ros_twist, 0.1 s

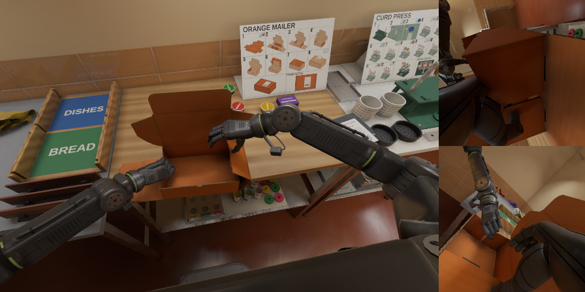R 458 -82 145, 10 36 -93, 22 90 38, 61, tips 11 1 105, 18 76 105, 3 75 105, -10 76 102, -23 77 91. L 490 108 49, 84 -18 -51, 17 98 -7, 0, tips 16 -33 91, 16 -45 91, 5 -38 52, -9 -36 47, -18 -35 42. Base. Head -10 54. Camera 124 -12 623, 58 -10 -81, -17 -98 0

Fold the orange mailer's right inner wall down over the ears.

right_twist: {linear: {x: -0.020, y: -0.211, z: 0.021}, angular: {x: 0.36, y: -0.12, z: -0.12}}
right_gripper: {position: 0.063}
right_thumb: {thumb_x: 0.000, thumb_y: 0.000, thumb_z: 0.000}
right_index: {index_x: 0.000, index_y: 0.000, index_z: 0.000}
right_middle: {middle_x: 0.000, middle_y: 0.000, middle_z: 0.000}
right_ring: {ring_x: 0.000, ring_y: 0.000, ring_z: 0.000}
right_little: {little_x: 0.000, little_y: 0.000, little_z: 0.000}
left_twist: {linear: {x: 0.000, y: 0.000, z: 0.000}, angular: {x: 0.00, y: 0.00, z: 0.00}}
left_gripper: {position: 0.000}
left_thumb: {thumb_x: 0.000, thumb_y: 0.000, thumb_z: 0.000}
left_index: {index_x: 0.000, index_y: 0.000, index_z: 0.000}
left_middle: {middle_x: 0.000, middle_y: 0.000, middle_z: 0.000}
left_ring: {ring_x: 0.000, ring_y: 0.000, ring_z: 0.000}
left_little: {little_x: 0.000, little_y: 0.000, little_z: 0.000}
cmd_vel: {linear: {x: 0.000, y: 0.000}, angular: {z: 0.00}}
head: {pan: 0.00, tilt: 0.00}
